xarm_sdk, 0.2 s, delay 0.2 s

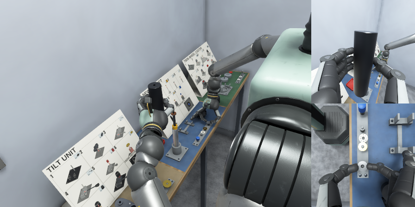R 454 -454 27, -3 42 -90, 100 8 0, 17, tips 0 -19 129, 23 94 136, 0 15 131, -23 97 134. L 476 -31 418, 51 -86 0, -86 -51 -1, 42, tips 0 31 144, 23 -28 146, 0 -29 146, -23 -29 146. Base. Camera 71 464 828, 53 -65 -54, -81 -57 -12
right.set_servo_cartesian([453.9, -454.0, 27.2, 179.8, -25.2, 94.7])
right.set_gripper_position(113)
right.move_thumb(0.0, -19.4, 129.2)
right.move_index(23.0, 93.8, 135.7)
right.move_middle(0.0, 15.0, 130.9)
right.move_ring(-23.0, 97.4, 133.8)
left.set_servo_cartesian([476.2, -31.0, 417.6, -69.5, -89.7, -169.6])
left.set_gripper_position(286)
left.move_thumb(0.0, 31.2, 144.3)
left.move_index(23.0, -28.4, 145.8)
left.move_middle(0.0, -29.0, 146.4)
left.move_ring(-23.0, -28.8, 146.0)
base.move(0.0, 0.0, 0.0)

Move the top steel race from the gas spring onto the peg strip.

right.set_servo_cartesian([454.1, -455.8, 20.0, 179.8, -25.2, 94.7])
right.set_gripper_position(88)
right.move_thumb(0.0, -18.4, 128.2)
right.move_index(23.0, 94.8, 135.7)
right.move_middle(0.0, 13.1, 129.9)
right.move_ring(-23.0, 97.6, 133.8)
left.set_servo_cartesian([476.0, -30.9, 418.4, -62.0, -89.7, -177.1])
left.set_gripper_position(186)
left.move_thumb(0.0, -9.2, 126.6)
left.move_index(23.0, -2.9, 136.3)
left.move_middle(0.0, -5.3, 139.4)
left.move_ring(-23.0, -3.1, 137.1)
base.move(0.0, -0.1, 0.0)
